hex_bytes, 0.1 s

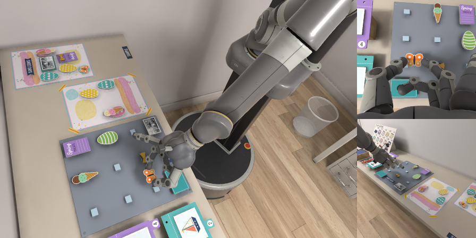R 51 736 324, -52 83 -21, -40 -2 92, 33, tips 0 -35 175, 30 126 155, 0 21 179, -30 -25 119. Camera 1631, 14 80 59, 98 -18 0

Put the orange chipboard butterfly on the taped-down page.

85F9138377E6804820CE5800800800800800800800800800800800800
